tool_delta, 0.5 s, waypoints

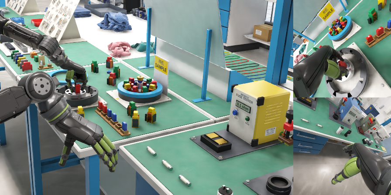R -124 541 902, 1 100 1, 100 -1 3, 96, tips 15 -12 123, 21 106 124, 4 106 125, -13 107 122, -28 104 102. L -269 670 1710, 2 100 2, -89 3 -46, 15, tips 15 -26 124, 15 -68 125, 7 -43 69, -10 -41 62, -22 -40 55. Base. Camera 733, 1 38 93, 100 -3 0

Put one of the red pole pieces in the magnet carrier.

R500500500500500500500 L499499483497501500499t500500500i500500500m500500504r500500503l501501504
